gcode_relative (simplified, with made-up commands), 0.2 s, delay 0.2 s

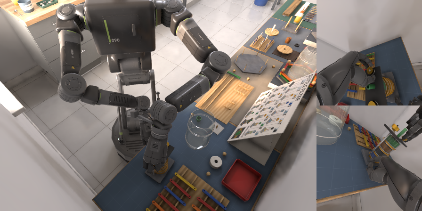R 432 97 10, 20 5 -98, 96 20 20, 0, tips 32 78 95, 29 110 122, 6 40 64, -10 37 59, -22 37 54. L 580 83 169, 0 1 -100, -92 39 0, 28, tips 15 -25 124, 24 -68 125, 6 -69 125, -10 -41 63, -21 -40 56. Base. Camera 865 93 893, -61 4 -79, 9 100 -2

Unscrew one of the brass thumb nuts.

T1 M100 (index) -0.2 1.0 -0.5
T2 G91 G1 X0.7 Y-0.1 Z0.3 A0.1 B0.0 C-16.7 S28.7
T2 M100 (ring) 0.0 0.0 1.1
